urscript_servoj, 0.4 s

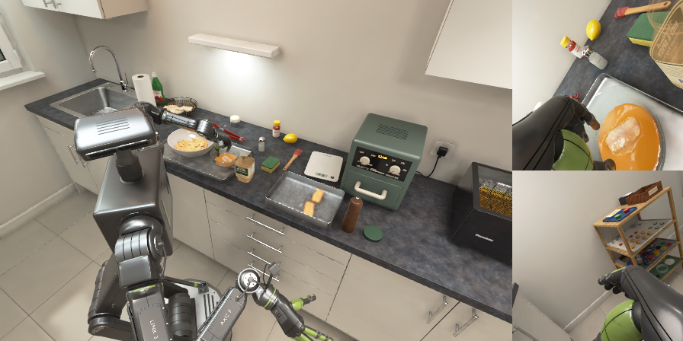R joints 9 60 -20 128 -8 -89 152, 486 -419 110, 90 -4 -43, -4 -100 0, 96, tips 15 -12 123, 21 106 124, 4 106 126, -13 107 121, -27 101 104. L joints 72 102 -80 130 49 -73 64, 342 485 71, -9 17 -98, -87 -49 -1, 29, tips 15 -16 125, 15 -77 125, 6 -43 74, -10 -41 66, -21 -40 59. Torso joints 444. Base. Camera 233 -702 911, 18 75 -63, 97 -23 1
servoj([0.1604, 1.0510, -0.3440, 2.2343, -0.1417, -1.5584, 2.6534]) # right
rq_move(0) # right
set_thumb([0.015, -0.012, 0.123]) # right
set_index([0.021, 0.106, 0.124]) # right
set_middle([0.004, 0.106, 0.126]) # right
set_ring([-0.013, 0.107, 0.121]) # right
set_little([-0.027, 0.101, 0.104]) # right
servoj([1.2528, 1.7749, -1.4018, 2.2699, 0.8472, -1.2678, 1.1133]) # left
rq_move(178) # left
set_thumb([0.015, -0.016, 0.125]) # left
set_index([0.015, -0.077, 0.125]) # left
set_middle([0.006, -0.043, 0.074]) # left
set_ring([-0.010, -0.041, 0.066]) # left
set_little([-0.021, -0.040, 0.059]) # left
set_torso([0.444])
set_base([0.000, 0.000, 0.0000])

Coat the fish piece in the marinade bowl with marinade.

servoj([0.1600, 1.0512, -0.3437, 2.2353, -0.1417, -1.5590, 2.6536]) # right
set_thumb([0.015, -0.013, 0.123]) # right
set_middle([0.004, 0.106, 0.125]) # right
set_ring([-0.013, 0.106, 0.122]) # right
set_little([-0.028, 0.104, 0.102]) # right
servoj([1.2133, 1.7030, -1.4212, 2.2718, 0.7928, -1.1917, 1.0752]) # left
set_thumb([0.016, -0.016, 0.125]) # left
set_middle([0.007, -0.043, 0.075]) # left
set_ring([-0.010, -0.041, 0.067]) # left
set_base([0.000, 0.000, -0.0001])
